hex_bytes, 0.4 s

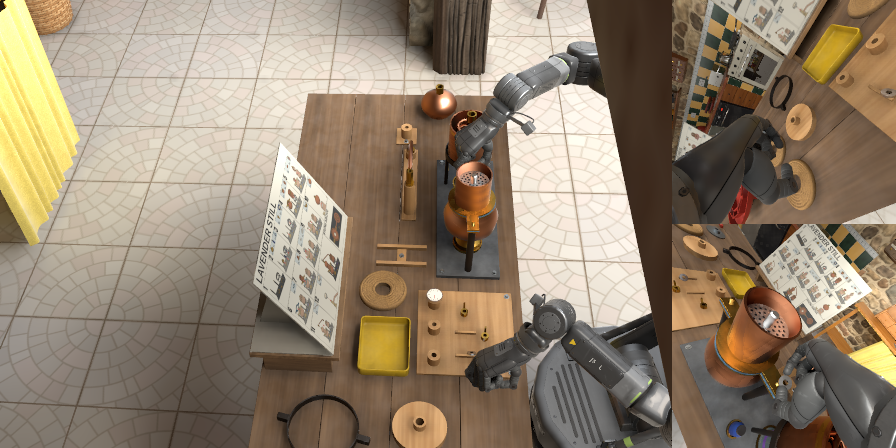R 264 1438 1430, 0 100 0, -91 0 -42, 9, tips 17 30 107, 18 62 108, 7 45 64, -10 42 58, -22 41 53. L 243 1490 836, -3 94 -34, 100 0 -9, 14, tips 17 -27 106, 18 -68 108, 6 -44 74, -10 -40 66, -22 -39 60. Base. Camera 1636, -4 75 66, 100 5 0

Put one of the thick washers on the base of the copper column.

80880B852800800800F41800800800800800800800800800800800800800800800800800800800800800DAB800800800800800800800800800800800800800800800800800800
